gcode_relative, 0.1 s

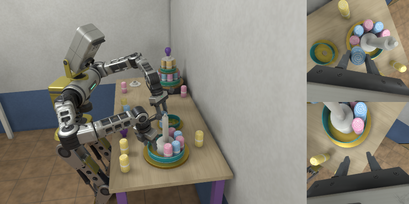R 483 -296 973, 14 21 -97, 83 -56 0, 51. L 522 -69 1013, 23 -12 -97, -46 -89 0, 44. Base. Camera 651 -1176 1707, -14 86 -48, 99 14 -5

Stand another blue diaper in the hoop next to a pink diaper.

T2 G91 G1 X0.0 Y-0.2 Z-4.3 A0.0 B0.0 C0.0 S40.2
